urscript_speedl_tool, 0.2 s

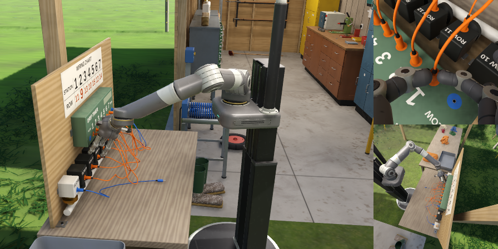R -401 735 1643, -53 58 61, -4 70 -71, 6, tips 0 -17 158, 30 94 176, 0 12 161, -30 94 176. Base. Camera 1005, 1 38 93, 100 -3 0

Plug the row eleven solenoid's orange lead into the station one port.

speedl(in_tool([-0.007, -0.001, 0.005, 0.00, 0.00, 0.00]), a=5)
rq_move(255)
set_thumb([0.000, 0.015, -0.010])
set_index([0.000, 0.000, 0.000])
set_middle([0.000, -0.018, -0.017])
set_ring([0.000, 0.000, 0.000])
set_base([0.000, 0.000, 0.00])
